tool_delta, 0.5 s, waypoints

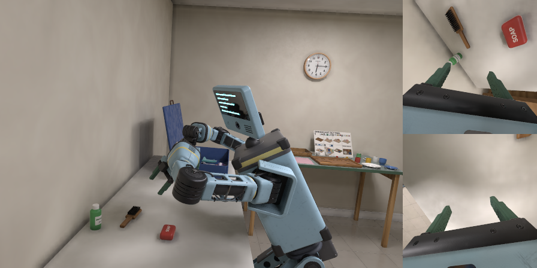R -44 443 1532, 0 100 0, -99 0 12, 90. L -170 428 1204, -56 82 9, 52 43 -74, 85. Base. Camera 662, 1 16 99, 100 -6 0

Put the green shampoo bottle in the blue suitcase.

R500500500 L500500500 B502542500
